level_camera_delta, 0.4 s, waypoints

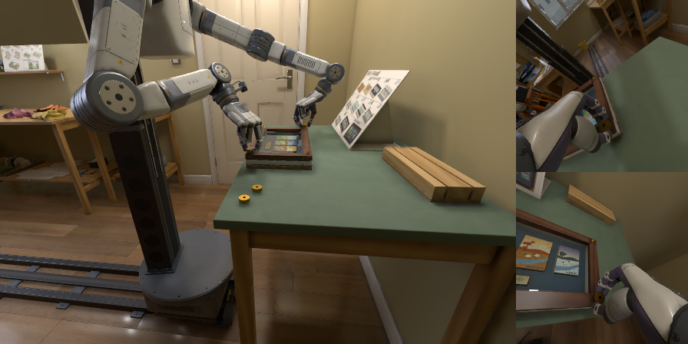R -31 215 681, 0 100 1, 81 0 -59, 18, tips 15 29 124, 23 62 125, 7 62 125, -10 43 56, -22 42 51. L 192 215 996, -1 100 0, 100 1 -6, 18, tips 15 -29 124, 24 -62 125, 6 -62 125, -10 -43 56, -22 -42 51. Base. Camera 1078, -1 40 92, 100 3 0

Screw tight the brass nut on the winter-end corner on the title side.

R500498501499507500485t502520494i499491497m499490495r500500500l500500500 L500499500501500500485t500487497i499506499m500505499r500500500l500500500 B500500500
